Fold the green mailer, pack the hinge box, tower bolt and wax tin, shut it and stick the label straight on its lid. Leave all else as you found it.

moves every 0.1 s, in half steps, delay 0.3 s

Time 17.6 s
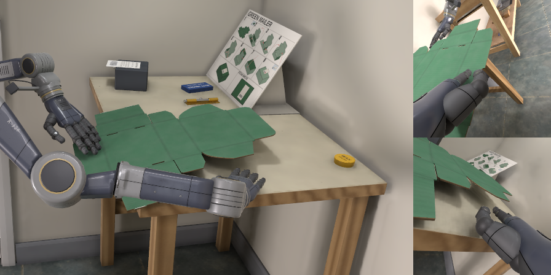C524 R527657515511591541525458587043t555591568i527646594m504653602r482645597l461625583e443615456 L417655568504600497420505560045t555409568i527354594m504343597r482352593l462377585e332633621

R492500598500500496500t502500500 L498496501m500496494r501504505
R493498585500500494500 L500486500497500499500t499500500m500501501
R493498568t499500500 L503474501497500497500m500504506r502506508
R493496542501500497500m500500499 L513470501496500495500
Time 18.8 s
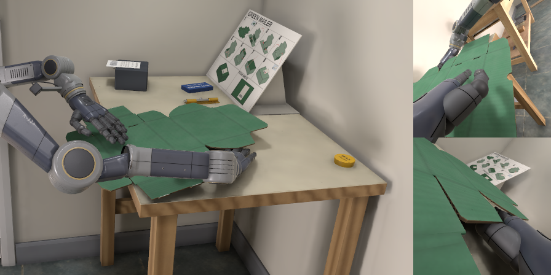C524 R526658545515590541523456587043t557591568i527646594m504653603r482645597l461625583e445617471 L440653569521596483423527558043t557409568i527354594m504346602r483356597l462377585e342635619

Rt501500500i501502497m500504495 L501538502t501500500m500498497r499501502
Rt504500501i501504495m500505495 L498536501t502500500m499497495r498504506
Rt502502501 L497532499i501499499m499496494r496504506l498501501
Ri501503495m500504495 L497528499503500507500t499500500i501499499m498496494r495507509l497503504
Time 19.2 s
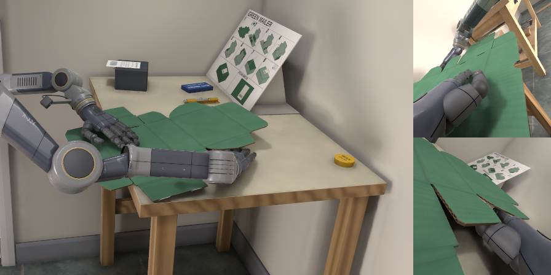C524 R526658544515590541523456587041t555592568i527646595m504650607r482645597l461625583e445617471 L444659569526595480425533557046t555408568i527354594m505342596r483352593l462376584e340638616

Rt501502500m500500499 Li502499498r495510512l496506506e509494512
Rt503500499i501498502 Lm500502502r495509511l496508509
Lt503500501i502502503m501505508r496508510l496506507
L497520503t503499501i500506507r497506508l498506507
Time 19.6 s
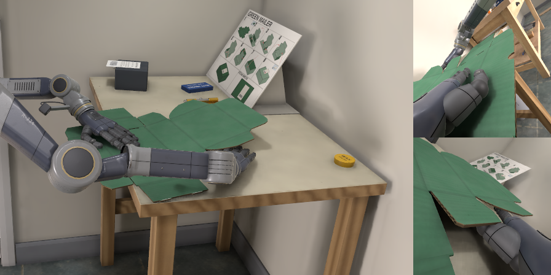C524 R526658545515590541523456587044t558593570i528649590m504655601r482645597l461625583e445617471 L444661569530593479426536557049t556408568i527351590m503338590r481350591l460375582e338639614

Lt502499501i499506507m501502503r499504506l498501501
Lt501498501i498505506m502502502r501502503l499497496
R500494500500500500500 Lt501498501i496509510r502500500l501497496
Lt502499501i495508510m503501502r504500500l502497495
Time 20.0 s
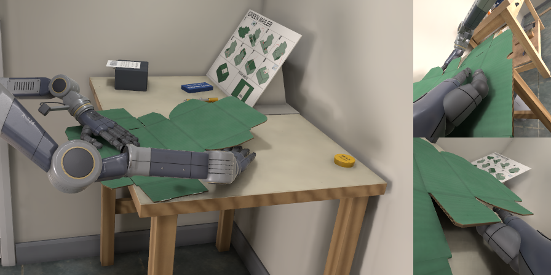C524 R526658545515590541523456587042t561593569i528646593m504653602r482645597l461625583e445617471 L444660569530593480426536557045t558408569i528353592m504342596r480352594l458377585e338638615

R499498498 Lt503502500i498505507m500501502r501502503l502501502
Li497506508m499501501r500501501l502504505
Lt501502499i495507509m498502502
Lt503501500i493509511m497503504l501504505
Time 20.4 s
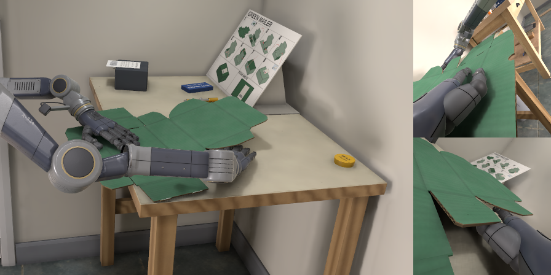C524 R526657545515590541523457587042t561593569i528646593m504653602r482645597l461625583e445616471 L444660569530593479426536557045t559406570i529352591m505341594r482350591l460373580e338638614

R499498496 Lt501500500i492509511m497501502r499499499l501506507 B500499502
R497498493500502500500e499500486 L496522501507502512500t499500500i491509511m497500500r499498497l501508509 B500496505
R495498487500504500500 L497522503507504512500t499500500i491510511m498499499r499497495l501508509 B501493509
R494498481500506500500 L496520501506504515500t499500500i492508510r500498497l502508509 B501491513
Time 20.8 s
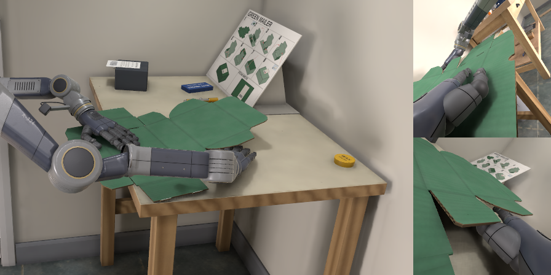C524 R526658545515590541523457587042t561593569i528646593m504653602r482645597l461625583e445616471 L444660569530593479426537557046t562408570i528353593m504341595r481350592l460375583e338638614

R496498478502506499500 L498522501506504515500i493506507m501500500r501501501l503508509 B501489516
R495498476502506499500 L498522501505504513500i495506507m503502503r501502504l505508509 B501488517
R493498473500508500500 L498522501503506514500i496505507m505504506r501505506l505508509 B502487519
R493498473500508500500 L498522501503508514500i497506508m505506509r501506508l506507508 B502486520
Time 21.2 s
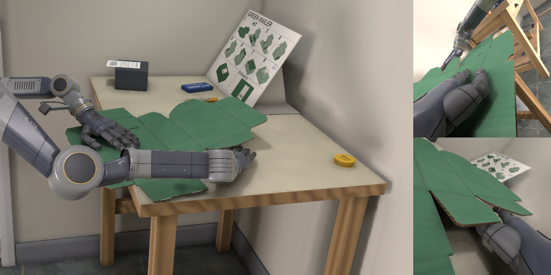C524 R526658544515590541523457587042t561593569i528646593m504653602r482645597l461625583e447619466 L444660569530593480427536558047t561408570i526352592m502340594r481349589l459376583e338637612

R491496473500508500500 L497522499503508514500i498507509m505507509r500503504 B502485521
R493496473500508500500 L495522498505508513500t501500500i499506507m502506508r498499499 B501485521
R493496473501508502500 L495524498506508515500i500503504m500506508r497496494l502505505 B501486520
R492496475501508502500 L495524498506508515500t500499500i500500499m498506507r496497495l500504504 B501487519
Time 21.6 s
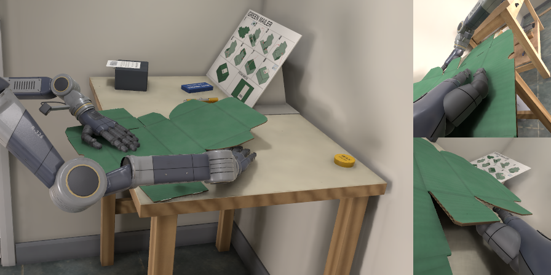C524 R526658544515590541523457587042t561593569i528646593m504653602r482645597l461625583e449622461 L445660569530593479427537557045t561408570i527354594m507343597r483352594l462377585e337636608

R492498480500506500500 L495524498505508513500t499500500i500497496m496504505r497498496l499503503 B501488517
R493498483500504500500 L495522498505506513500i500496495m495503505r500502502l498505504 B501490514
R494498485500504500500 L495520498505504513500t502501500i501497494m494507508r502501502l498506506 B501492511
R496498489500504500500 Lt506501501m494508510r504500500l498508508 B501495508
